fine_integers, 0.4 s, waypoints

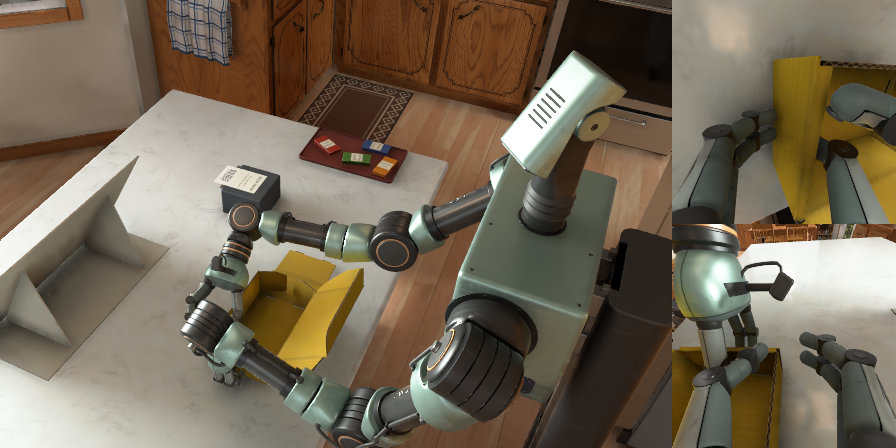R 594 98 1010, -9 88 -47, 99 10 -1, 34, tips 0 -26 147, 12 25 146, -12 25 146. L 520 109 947, 0 -37 -93, 1 -93 37, 7, tips 0 9 145, 12 -15 146, -12 -15 146. Base. Camera 58 787 2073, 27 -69 -67, -91 -41 4
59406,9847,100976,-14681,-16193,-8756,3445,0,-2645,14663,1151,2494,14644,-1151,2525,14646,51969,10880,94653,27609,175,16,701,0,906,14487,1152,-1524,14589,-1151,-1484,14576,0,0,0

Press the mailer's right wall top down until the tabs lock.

59359,9661,99506,-14665,-16236,-8789,3517,0,-2710,14580,1152,2531,14653,-1151,2590,14640,51939,10857,94595,27592,173,22,0,0,93,14157,1151,-858,14384,-1152,-915,14451,8,-2,3
